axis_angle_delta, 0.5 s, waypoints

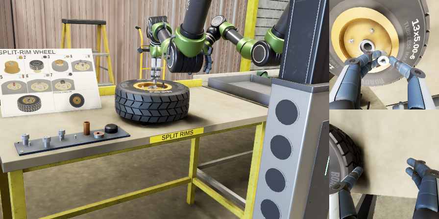R 623 -198 187, 22 4 -98, 17 -99 0, 99, tips 0 -58 146, 12 58 147, -12 57 147. L 630 46 175, 0 0 -100, 88 -48 0, 16, tips 0 17 145, 12 -15 146, -12 -16 146. Base. Camera -568 777 436, 80 -53 -29, -54 -84 5

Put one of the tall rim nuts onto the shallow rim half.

right position: 0.0 0.0 0.0; thumb: 0.0 0.0 0.0; index: 0.0 0.0 0.0; middle: 0.0 0.0 0.0
left position: -0.4 0.2 -0.4; rotation: -0.95 -0.31 -0.02 0.1; gripper: 0.1; thumb: 0.0 -0.8 -0.3; index: 0.0 0.7 -0.2; middle: 0.0 0.6 -0.2
base: 0.0 0.0 0.0
